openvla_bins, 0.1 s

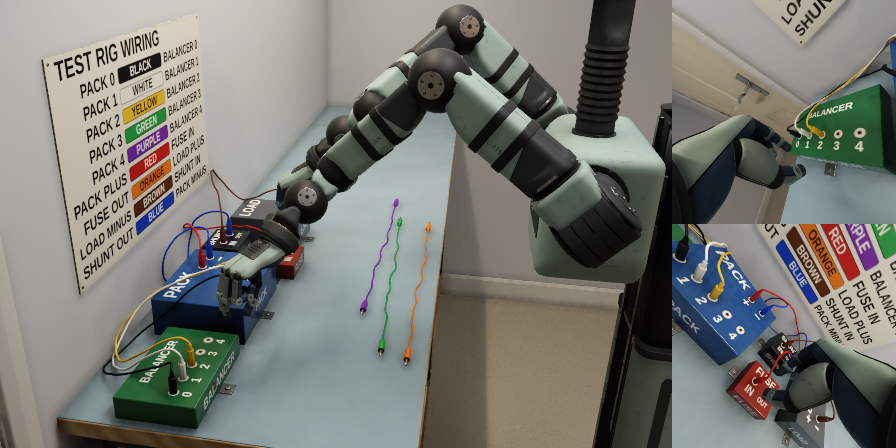R -83 -17 1372, -1 88 47, -98 -11 19, 12, tips 13 22 104, 12 56 105, 5 36 63, -8 34 56. L -154 135 1073, -14 97 21, 76 -3 65, 13, tips 13 -21 105, 13 -57 105, 5 -37 63, -9 -33 56. Base. Camera 678, 1 -92 -40

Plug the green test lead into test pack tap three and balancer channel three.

138 126 146 142 128 124 38 128 128 128 128 128 128 128 128 128 128 128 128 138 130 131 115 145 127 43 128 128 128 128 128 128 128 128 128 128 128 128 128 128 128
